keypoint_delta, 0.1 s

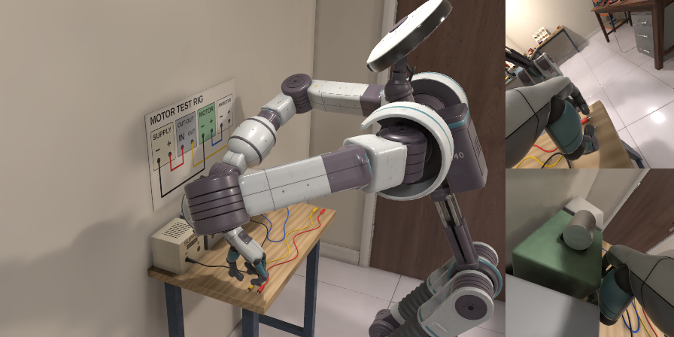R -46 897 1609, -1 100 0, 59 0 81, 0, tips 22 46 133, 27 70 135, 9 56 79. L -18 890 1216, 0 100 0, -89 0 45, 12, tips 24 -35 133, 26 -81 135, 9 -54 93. Base. Camera 931, 0 40 92, 100 0 0

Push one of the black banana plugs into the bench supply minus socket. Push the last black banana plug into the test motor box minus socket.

R489500506500500500501500500t505517490i504482488m500500500 L498501501501500500501500500t500500500i500501500m500500499
